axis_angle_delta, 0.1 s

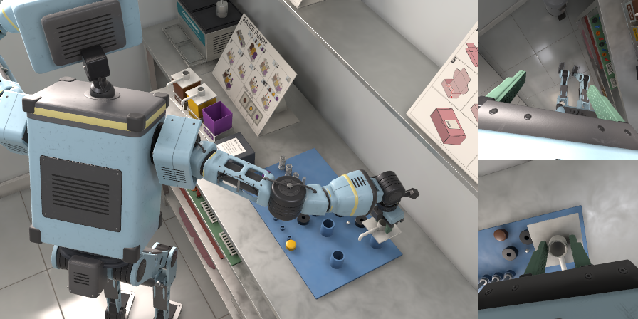R 113 -877 125, 9 -12 -99, -76 -65 2, 39. L 358 243 408, 0 0 -100, 0 -100 0, 110. Base. Camera -948 -633 1578, 64 14 -76, 22 -97 1

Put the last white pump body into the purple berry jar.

right position: 0.0 0.0 0.0; gripper: 0.0
left position: 0.0 0.0 0.0
base: 0.0 0.0 0.0
